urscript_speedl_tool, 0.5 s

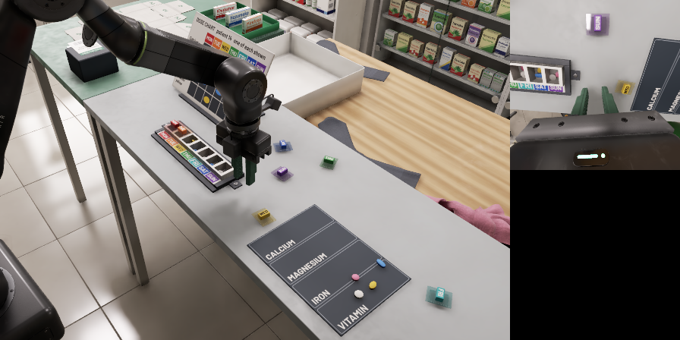R -27 661 779, 0 100 0, 76 0 -65, 25. Base. Camera 729, 0 64 77, 100 1 0

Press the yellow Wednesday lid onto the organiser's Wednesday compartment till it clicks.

speedl(in_tool([-0.026, 0.136, 0.017, 0.01, -0.01, 0.53]), a=5)
rq_move(197)
set_base([0.000, 0.000, 0.000])
